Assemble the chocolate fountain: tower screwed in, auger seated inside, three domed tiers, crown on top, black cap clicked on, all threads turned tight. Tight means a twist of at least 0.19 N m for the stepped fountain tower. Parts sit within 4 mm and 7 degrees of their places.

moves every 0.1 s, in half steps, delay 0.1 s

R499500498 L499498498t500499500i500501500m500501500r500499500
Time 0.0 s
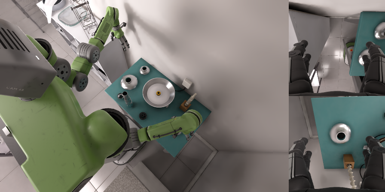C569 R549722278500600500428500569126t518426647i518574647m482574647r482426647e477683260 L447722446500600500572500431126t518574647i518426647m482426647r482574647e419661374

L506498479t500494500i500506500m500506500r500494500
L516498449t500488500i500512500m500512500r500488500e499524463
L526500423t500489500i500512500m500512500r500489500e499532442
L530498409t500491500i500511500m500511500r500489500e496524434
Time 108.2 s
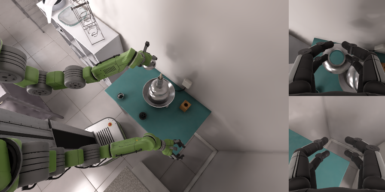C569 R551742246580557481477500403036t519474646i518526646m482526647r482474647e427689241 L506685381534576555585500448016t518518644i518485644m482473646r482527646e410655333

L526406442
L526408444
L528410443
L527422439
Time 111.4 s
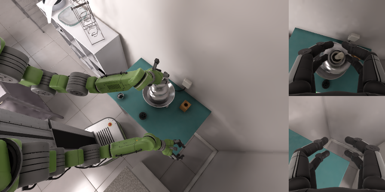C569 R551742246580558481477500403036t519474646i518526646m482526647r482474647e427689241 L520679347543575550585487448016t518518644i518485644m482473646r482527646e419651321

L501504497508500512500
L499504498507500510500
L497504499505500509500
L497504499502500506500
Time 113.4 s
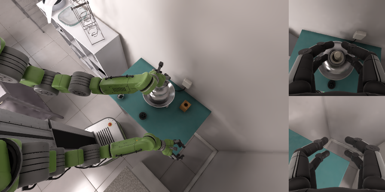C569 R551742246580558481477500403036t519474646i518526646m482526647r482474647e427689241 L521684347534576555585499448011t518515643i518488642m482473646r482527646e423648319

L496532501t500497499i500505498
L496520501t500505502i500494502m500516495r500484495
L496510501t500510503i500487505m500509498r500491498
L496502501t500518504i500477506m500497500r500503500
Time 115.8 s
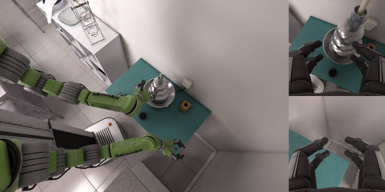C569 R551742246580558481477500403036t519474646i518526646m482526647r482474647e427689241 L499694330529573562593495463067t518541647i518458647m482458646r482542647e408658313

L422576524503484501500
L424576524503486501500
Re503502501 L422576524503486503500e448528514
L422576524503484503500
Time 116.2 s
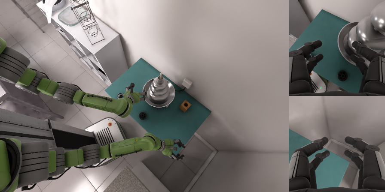C569 R551742246580557481477500403036t519474646i518526646m482526647r482474647e427689241 L483710336522573565596496472067t518541647i518458647m482458646r482542647e396667316

L422576524503484501500
L422576524503486501500
L422576524503486503500
L424574524501484502500
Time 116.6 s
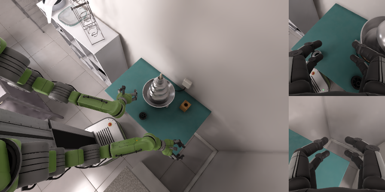C569 R551742246580558481477500403036t519474646i518526646m482526647r482474647e427689241 L466726341514571569598498482067t518541647i518458647m482458646r482542647e385672319

L424576524501484502500
L427572523503486501500
L433564521503488501500
L448548516501490502500
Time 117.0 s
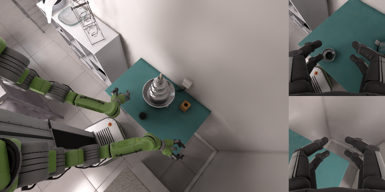C569 R551742246580558481477500403036t519474646i518526646m482526647r482474647e427689241 L451742346505571571600499493067t518541647i518458647m482458646r482542647e377678322

L466530511501494502500
L483514505
hold
hold
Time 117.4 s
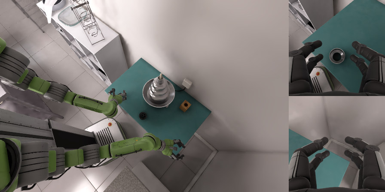C569 R551742246580558481477500403036t519474646i518526646m482526647r482474647e427689241 L445747348502570571600500497067t518541647i518458647m482458646r482542647e373680323

L499498498
L500500500
L499514504
L499528509499498498500
L499538511
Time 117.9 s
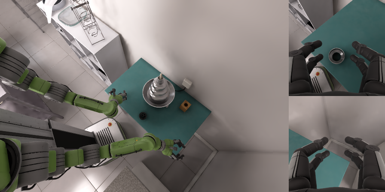C569 R551742246580557481477500403036t519474646i518526646m482526647r482474647e427689241 L445749348502570571600500497067t518541647i518458647m482458646r482542647e373680323

L501536510
L500532506498500501500
L499526504t500497500i500503500m500503500r500497500
L497518503t500492500i500508500m500508500r500492500
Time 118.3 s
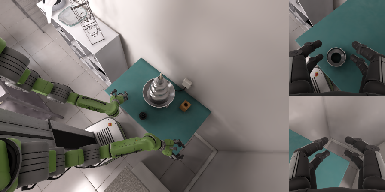C569 R551742246580558481477500403036t519474646i518526646m482526647r482474647e427689241 L446757350501571571600500498067t518541647i518458647m482458646r482542647e375683323

L496510501t500488500i500512500m500512500r500488500
L498504501t500488500i500512500m500512500r500488500
L498502501t500498500i500504500m500503500r500496500
Lt500496498i500507498m500508498r500492498
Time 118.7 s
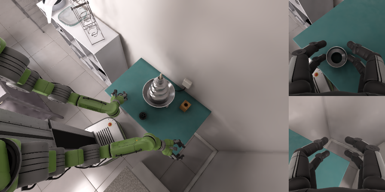C569 R551742246580557481477500403036t519474646i518526646m482526647r482474647e427689241 L446759350501571570600500498043t518529647i518470647m482468647r482532647e376683322

Lt500494498i500510497m500512497r500488497
hold
hold
Li500502500
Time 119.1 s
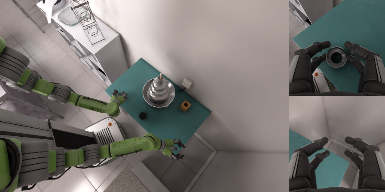C569 R551742246580558481477500403036t519474646i518526646m482526647r482474647e427689241 L446759350501571570600500498028t518523645i518479644m482468646r482531646e376683322

hold
hold
L500500500
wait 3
L499482498
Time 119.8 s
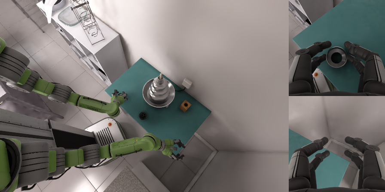C569 R551742246580558481477500403036t519474646i518526646m482526647r482474647e427689241 L446759350501571570600500498027t518523645i518480644m482468646r482531646e376683322

L504462499
L516440497
L530426495
L546412492
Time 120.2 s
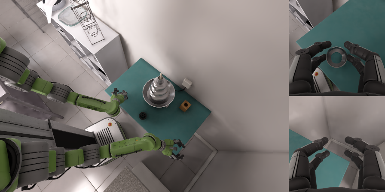C569 R551742246580557481477500403036t519474646i518526646m482526647r482474647e427689241 L448750350502571570600500498027t518523645i518480644m482468646r482531646e376682323

L556406491
L560406492
Re500502500 L560406492e553458490
L560404492
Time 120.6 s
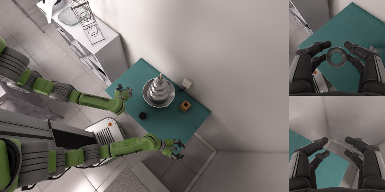C569 R551742246580558481477500403036t519474646i518526646m482526647r482474647e427689241 L460731348502571570600500498027t518523645i518480644m482468646r482531646e383676321

L560404492502502499500
L560404492
L558404490
L558404490
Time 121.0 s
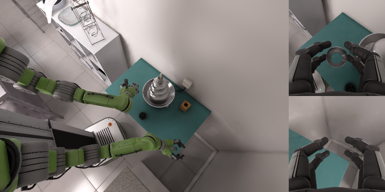C569 R551742246580558481477500403036t519474646i518526646m482526647r482474647e427689241 L473712346502571571600500497027t518523645i518480644m482468646r482531646e395667318

L560406492
L560404492
L558404492
L558404490
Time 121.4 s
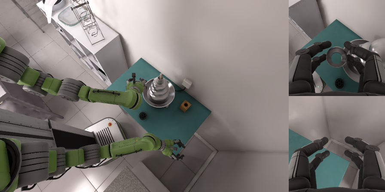C569 R551742246580558481477500403036t519474646i518526646m482526647r482474647e427689241 L486692344502571571600500497027t518523645i518480644m482468646r482531646e408656316

L558406492
L558404492499502498500e566440490
L558404492e566446490
L559408494e566444490
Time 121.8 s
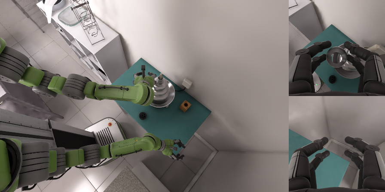C569 R551742246580557481477500403036t519474646i518526646m482526647r482474647e427689241 L499672342502571571600500497027t518523645i518480644m482468646r482531646e421642313

Re504490501 L562416498499504498500e567446492
L564440505499508498500e560458496
L565466513499512498500
L552494518499514498500
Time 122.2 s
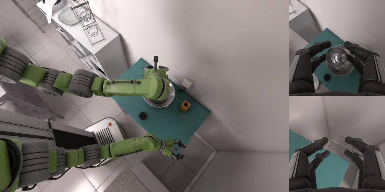C569 R551742246580558481477500403036t519474646i518526646m482526647r482474647e427689241 L513658342504571571600501494027t518523645i518480644m482468646r482531646e435631312

L536500516499512498500
L516504510
hold
hold
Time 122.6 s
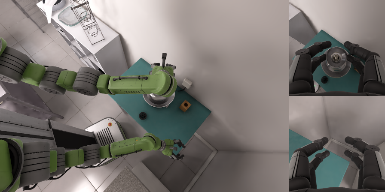C569 R551742246580558481477500403036t519474646i518526646m482526647r482474647e427689241 L520658344508571570599501488027t518523645i518480644m482468646r482531646e440629313

hold
hold
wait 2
L494498502
hold
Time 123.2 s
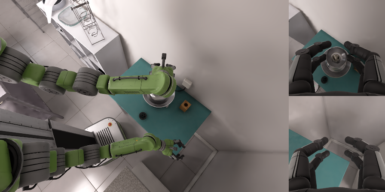C569 R551742246580558481477500403036t519474646i518526646m482526647r482474647e427689241 L520658344509571570599500487027t518523645i518480644m482468646r482531646e440629313

hold
hold
L494520508
L495542516501500496500
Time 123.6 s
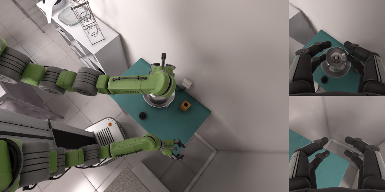C569 R551742246580558481477500403036t519474646i518526646m482526647r482474647e427689241 L520658344509571570599500487027t518523645i518480644m482468646r482531646e439630313

L490554516501500489500
L488546510498500482500
R496498501 L487532504498500480500
L486518502499500484500
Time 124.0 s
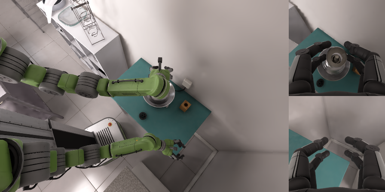C569 R551742246580558481477500403036t519474646i518526646m482526647r482474647e427689241 L519669347515570570599491487027t518523645i518480644m482468646r482531646e436640314

L489512499500500492500
L494514500
L498514501
L499514503
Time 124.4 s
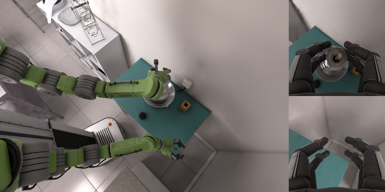C569 R550742246580557481477500403036t519474646i518526646m482526647r482474647e427689241 L518672347519569569598486487027t518523645i518480644m482468646r482531646e432647315

L501506502
L500504500
L502502499499500504500
L502504499501500510500
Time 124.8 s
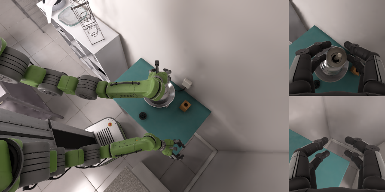C569 R551742246580558481477500403036t519474646i518526646m482526647r482474647e427689241 L519674347519570569598486487027t518523645i518480644m482468646r482531646e432648315

L504504501502500514500
L502506499500500515500
L500506500500500513500
L498506501500500508500
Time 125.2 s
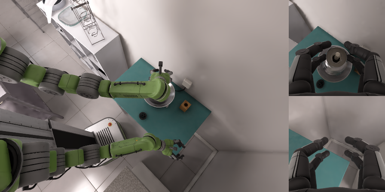C569 R551742246580558481477500403036t519474646i518526646m482526647r482474647e427689241 L520675347512570570599495487027t518523645i518480644m482468646r482531646e436642314

L496502501501500504500
hold
hold
hold
L496500501m500511498
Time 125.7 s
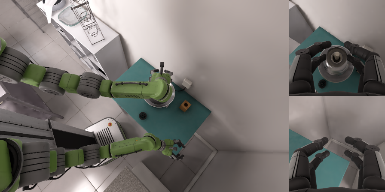C569 R551742246580558481477500403036t519474646i518526646m482526647r482474647e427689241 L520676347509570570599499487027t518523645i518480644m482468646r482531646e438641314

L496502501t500502501i500497501m500509499r500491499
Lt500509501i500489502m500501500r500500499
Lt500518501i500479502m500490500r500510500
Lt500518501i500479501m500487500r500513500
Lm500487500r500513500
Lm500494500r500506500
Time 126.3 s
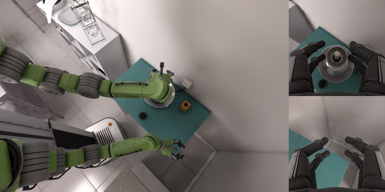C569 R551742246580558481477500403036t519474646i518526646m482526647r482474647e427689241 L520676347509570570599500487060t518539646i518463647m482461646r482539646e438641314

hold
Lm500501500r500499500
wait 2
R475500522501498502500 L494484487
R453502544501494504500 L492468475
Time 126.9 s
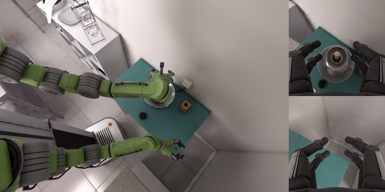C569 R551742246580558481477500403036t519474646i518526646m482526647r482474647e427689241 L520676347509570570599499487072t518544647i518456646m482456646r482544646e438641314

R435504560501492504500 L490462482
R427504569501490504500 L486470502
R423504576502488506500 L486484544
R421506577500488506500 L489498581
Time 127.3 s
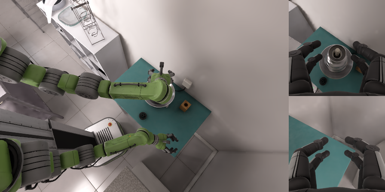C569 R539743257579560485482500402036t519474646i518526647m482526647r482474647e418690240 L519670343509570570599499487072t518544647i518456646m482456646r482544646e437638312

R424506578500488506500 L492508601
R424508578502488506500 L489512606
R423508576502488506500 L480516603
R423508574500488506500 L466518594
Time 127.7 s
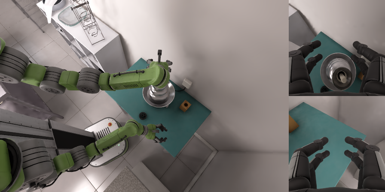C569 R523745274577563492490500400036t519474646i518526646m482526647r482474647e411690238 L517672362509571570599500487072t518544647i518456646m482456646r482544646e436642322

R423506574500490506500 L446520582
R421506575502490508500 L431524574
R421506577502488508500 L421528570501500502500
R423506576500488506500 L419528569
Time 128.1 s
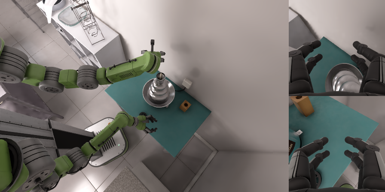C569 R507747289575567498497500400036t519474646i518526647m482526647r482474647e409689235 L508676380510571570599499487072t518544647i518456646m482456646r482544646e427652330

R428508573500488506500 L418530567
R435506566500490506500 L418530567
R450504549502492506500 L418530567
R468502531 L420530567
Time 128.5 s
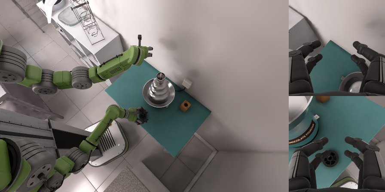C569 R492748304572569504505500400036t519474646i518526647m482526647r482474647e410689236 L492683395509571570599500487072t518544647i518456646m482456646r482544646e414662335

R485502513501498502500 L420530565
R495500504 L420528565
L420528565
L420528565
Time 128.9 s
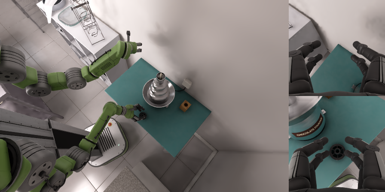C569 R488749309571570505507500400036t519474646i518526647m482526647r482474647e411689237 L475689409509571570599500487072t518544647i518456646m482456646r482544646e401670339

L423528562
L430524557
L448518541
L468510525
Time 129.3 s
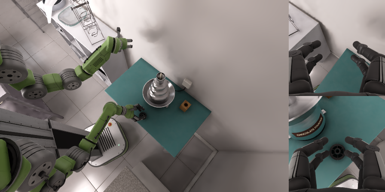C569 R488749309571571505508500400036t519474646i518526647m482526647r482474647e411689237 L460695423509571570599500487072t518544647i518456646m482456646r482544646e391675341

L486504509
hold
L499498498
hold
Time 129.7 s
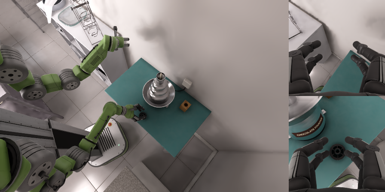C569 R488749309571571505507500400036t519474646i518526647m482526647r482474647e411689237 L455697426509571570599500487072t518544647i518456646m482456646r482544646e389676341

hold
hold
L499498496
L501498496
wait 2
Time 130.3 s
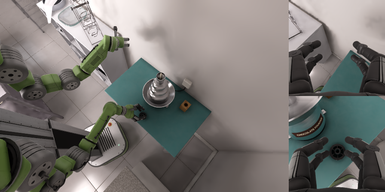C569 R488749309571571505508500400036t519474646i518526647m482526647r482474647e411689237 L456697426509571570599500487072t518544647i518456646m482456646r482544646e389676341

hold
R504514499
R510530497
R514536498
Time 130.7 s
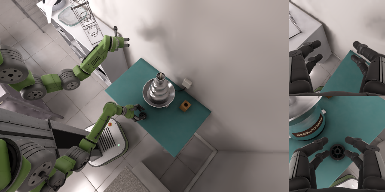C569 R489750309571571505508500400036t519474646i518526647m482526647r482474647e411689238 L456696426509571570599500487072t518544647i518456646m482456646r482544646e389676341

R512536498
R508532500
R504528499t500502500i500497500m500497500r500503500
R501518497t500508500i500492500m500491500r500508500
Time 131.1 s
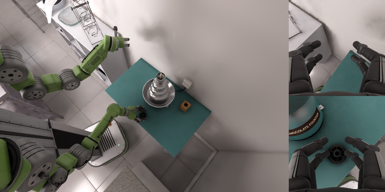C569 R492757309571570505507500400036t519474646i518526646m482526647r482474647e413691240 L456697426509571570599500487072t518544647i518456646m482456646r482544646e389676341

R499508498t500512500i500488500m500488500r500512500
R499504496t500512500i500489500m500489500r500512500
Rt500503499i500495498m500495498r500505498
Rt500503498i500493497m500491496r500509496
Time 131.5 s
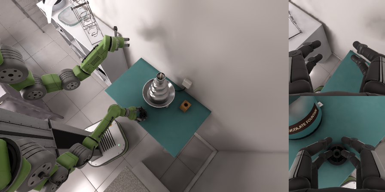C569 R492760309571570505507500400015t519485646i518516647m482517647r482483647e413691241 L456697426509571570599500487072t518544647i518456646m482456646r482544646e389676341

Rt500502498i500494497m500490496r500509496
hold
hold
hold
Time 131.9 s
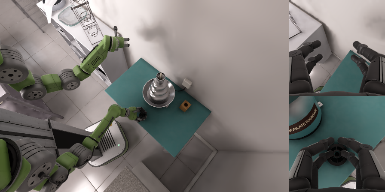C569 R492760309571571505507500400004t519488644i518509643m482516646r482484646e413691241 L456697426509571570599500487072t518544647i518456646m482456646r482544646e389676341

hold
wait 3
R498482501
R498464501
R497440505
